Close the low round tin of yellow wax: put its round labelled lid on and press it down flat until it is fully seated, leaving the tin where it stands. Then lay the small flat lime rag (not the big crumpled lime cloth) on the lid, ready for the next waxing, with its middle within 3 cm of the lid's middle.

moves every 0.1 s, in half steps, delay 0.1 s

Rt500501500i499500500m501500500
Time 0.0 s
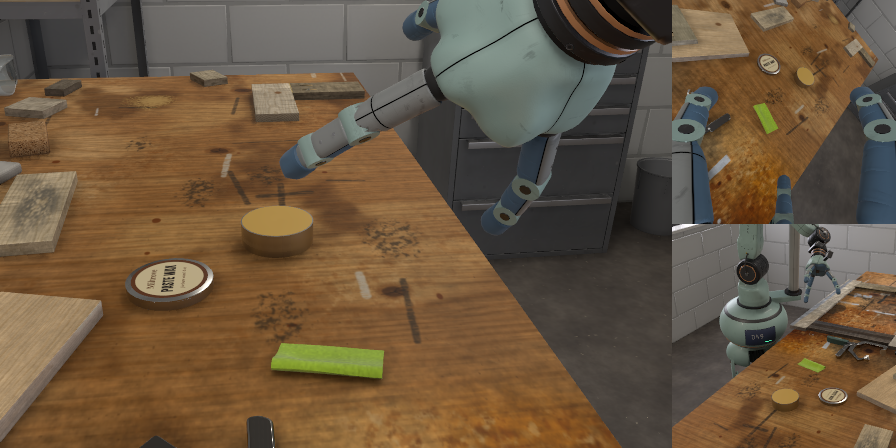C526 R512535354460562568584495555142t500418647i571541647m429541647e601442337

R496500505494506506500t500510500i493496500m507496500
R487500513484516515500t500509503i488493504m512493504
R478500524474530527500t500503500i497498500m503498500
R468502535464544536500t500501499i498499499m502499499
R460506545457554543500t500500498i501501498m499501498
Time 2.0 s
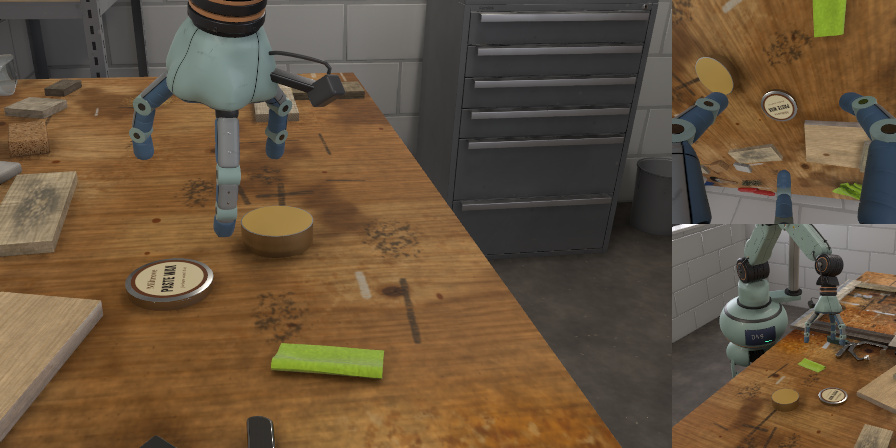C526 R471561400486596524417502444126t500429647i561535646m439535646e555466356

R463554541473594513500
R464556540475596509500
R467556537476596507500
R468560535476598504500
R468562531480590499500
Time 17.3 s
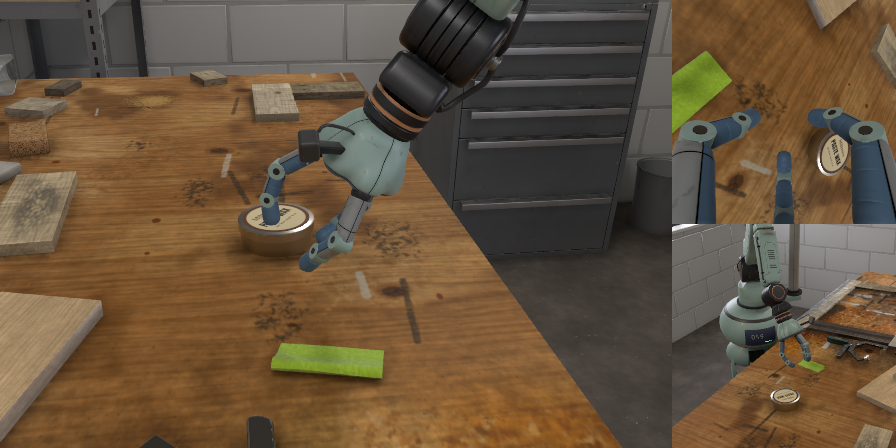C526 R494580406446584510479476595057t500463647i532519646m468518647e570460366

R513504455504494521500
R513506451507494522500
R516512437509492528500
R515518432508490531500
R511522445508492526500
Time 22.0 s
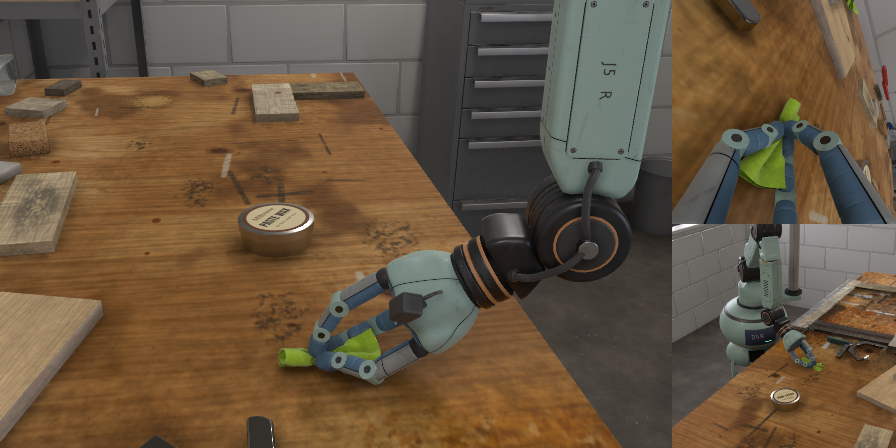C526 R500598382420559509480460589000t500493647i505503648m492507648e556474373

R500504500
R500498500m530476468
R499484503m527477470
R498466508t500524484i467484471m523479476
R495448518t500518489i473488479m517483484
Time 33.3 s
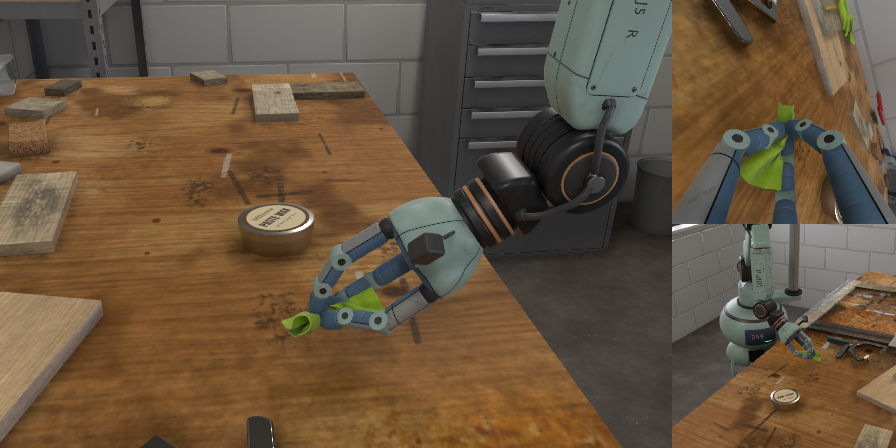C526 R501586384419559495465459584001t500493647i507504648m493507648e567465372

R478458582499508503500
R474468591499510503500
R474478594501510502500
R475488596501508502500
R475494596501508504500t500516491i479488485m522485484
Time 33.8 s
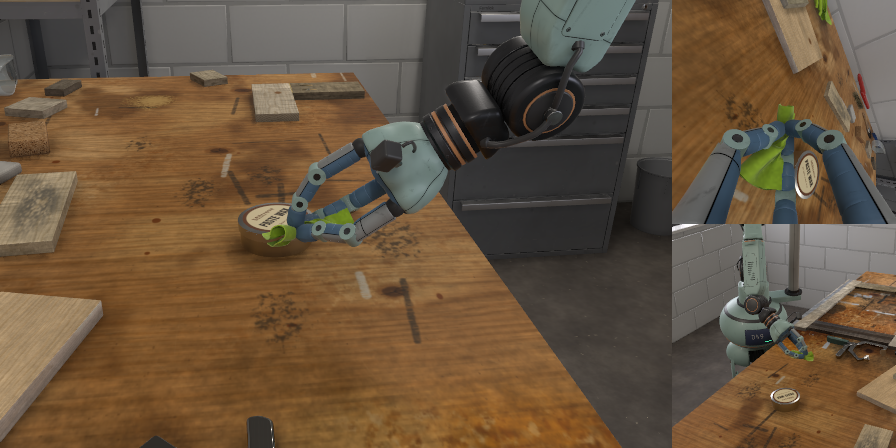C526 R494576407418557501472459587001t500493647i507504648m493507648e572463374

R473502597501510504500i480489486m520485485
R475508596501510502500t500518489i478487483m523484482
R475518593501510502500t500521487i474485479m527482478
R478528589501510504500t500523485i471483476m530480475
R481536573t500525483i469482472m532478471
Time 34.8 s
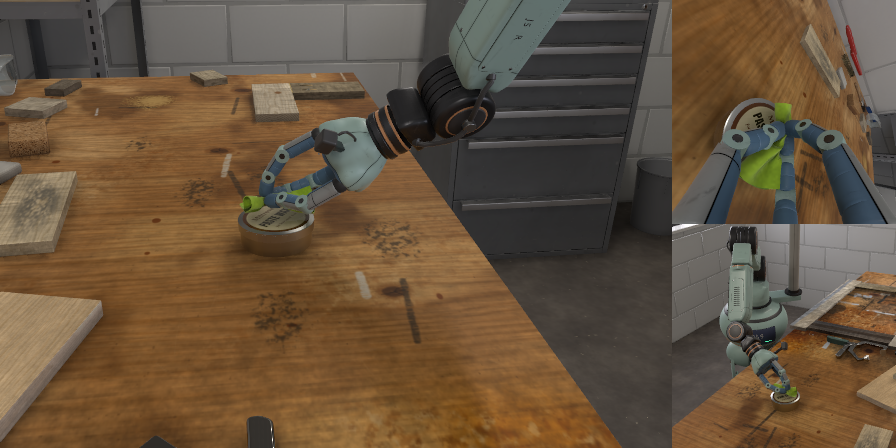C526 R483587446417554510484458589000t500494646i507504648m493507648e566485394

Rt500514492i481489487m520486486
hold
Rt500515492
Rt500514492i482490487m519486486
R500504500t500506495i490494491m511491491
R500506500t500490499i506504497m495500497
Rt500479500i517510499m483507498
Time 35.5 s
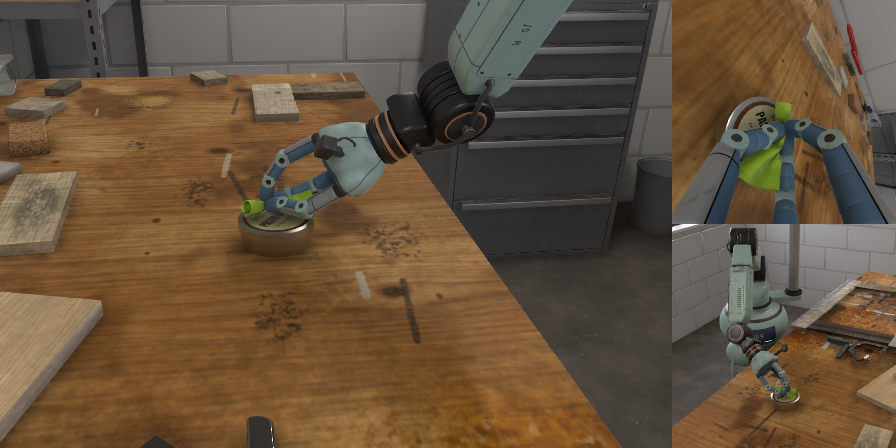C526 R483588446417554510484458589001t500492646i507503646m493507647e566485394

R500498500t500478501i519513501m481509500
R500496500
R500496500t500495500i506504501m493504501
R500496500m498501500
R500496500
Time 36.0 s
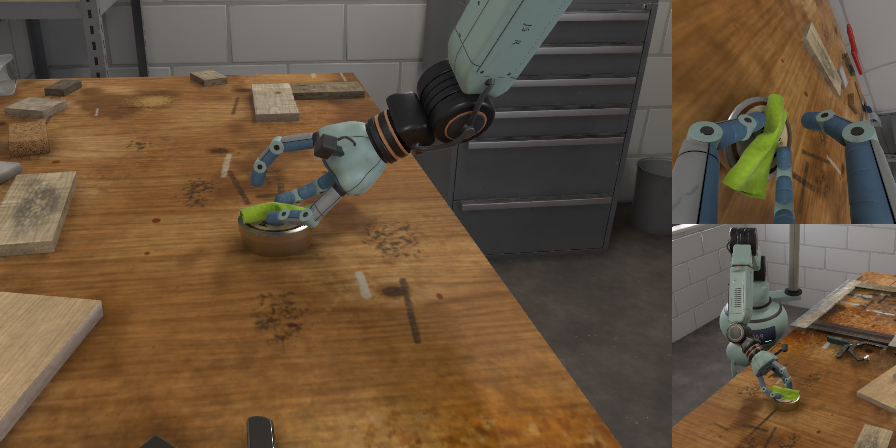C526 R483587446417554510484458589043t500470647i526515646m474515647e566485394

R500496500
R500494500
R502482499
R508466497
R526446488
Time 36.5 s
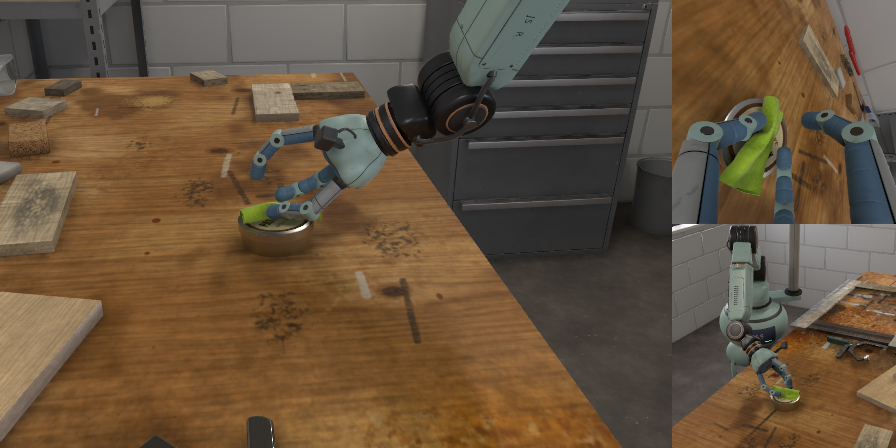C526 R483584446416554510484458589043t500470646i526515647m474515646e566484393

R543432479
R559432473
R567444470
R562460471
R549474477
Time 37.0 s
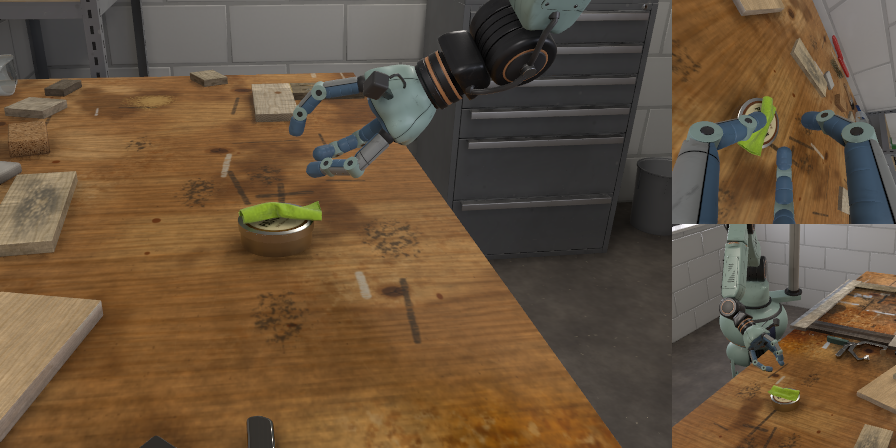C526 R498567440416554511484458589043t500470646i525515647m474515646e576468385

R527488487
hold
hold
hold
hold
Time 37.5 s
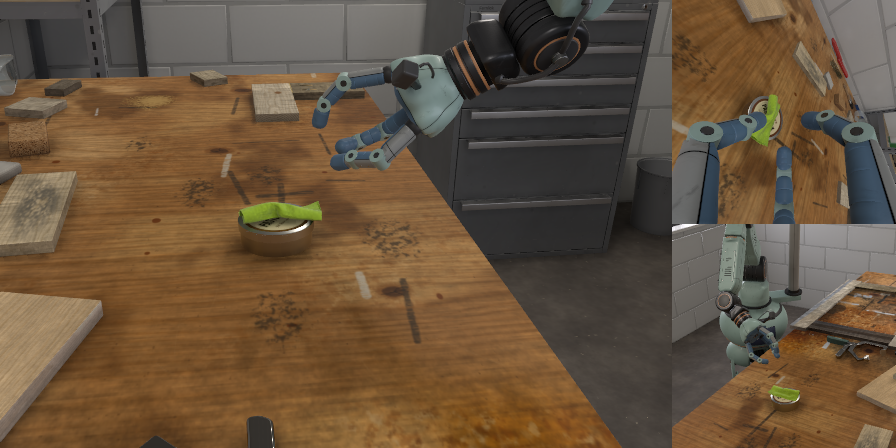C526 R503565438416554510484458589043t500470646i525515647m474515646e580463382

hold
hold
hold
hold
hold
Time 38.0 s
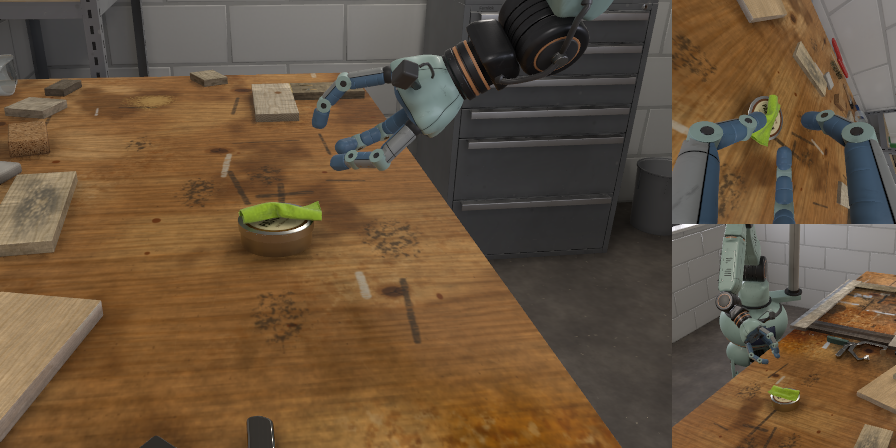C526 R503565438416554510484458589043t500470646i525515647m474515646e580464382

hold
hold
hold
hold
hold
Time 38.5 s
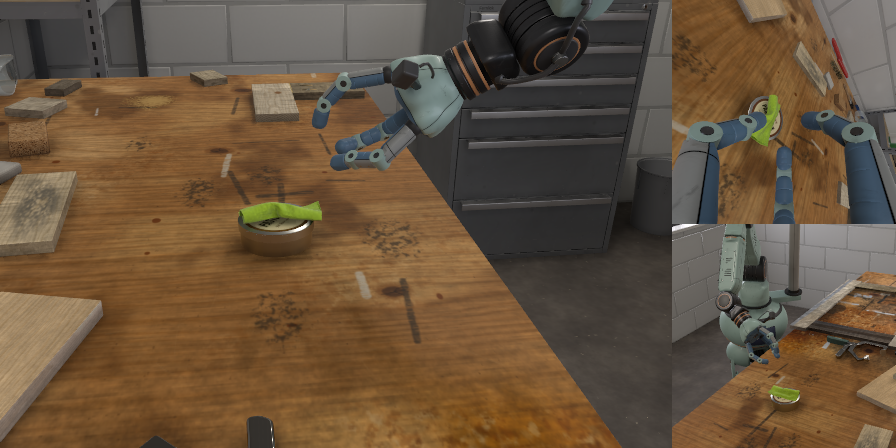C526 R503565437416554510484458589043t500470646i525515647m474515646e580464382

done
